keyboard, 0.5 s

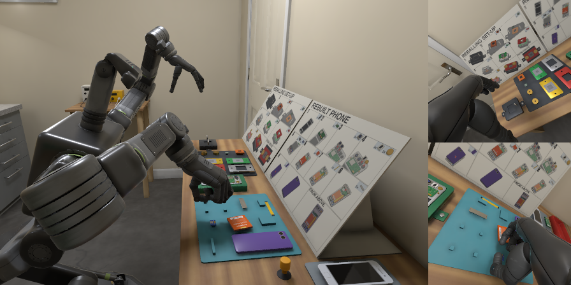R -6 371 622, 0 100 1, 99 0 -10, 7, tips 18 31 106, 18 63 108, 6 44 74, -10 40 66, -21 39 59. L -111 147 1126, 0 100 0, -99 0 -12, 96, tips 15 12 123, 21 -106 124, 4 -106 125, -13 -107 122, -28 -104 102. Base. Camera 419, 0 31 95, 100 0 0

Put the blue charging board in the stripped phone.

R> d4 f23 s24 q9
